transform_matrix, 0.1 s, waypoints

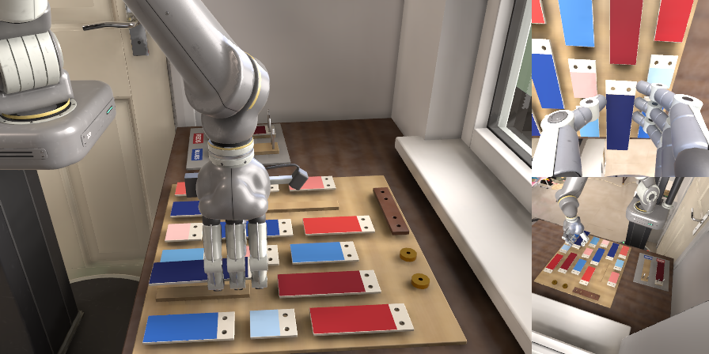R 474 -303 68, 0 -2 -100, 8 -100 2, 47, tips 0 -36 175, 30 34 177, 0 34 178, -30 34 178. Camera 549 -877 548, -5 86 -50, 100 4 -2
matrix: 0.997 0.082 0.000 0.474 0.082 -0.996 -0.017 -0.303 -0.002 0.017 -1.000 0.068; gripper: 0.047; thumb: 0.000 -0.036 0.175; index: 0.030 0.034 0.177; middle: 0.000 0.034 0.178; ring: -0.030 0.034 0.178

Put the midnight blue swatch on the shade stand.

matrix: 0.997 0.082 -0.004 0.473 0.082 -0.997 -0.015 -0.273 -0.005 0.014 -1.000 0.098; gripper: 0.032; thumb: 0.000 -0.033 0.175; index: 0.030 0.032 0.177; middle: 0.000 0.032 0.177; ring: -0.030 0.032 0.177
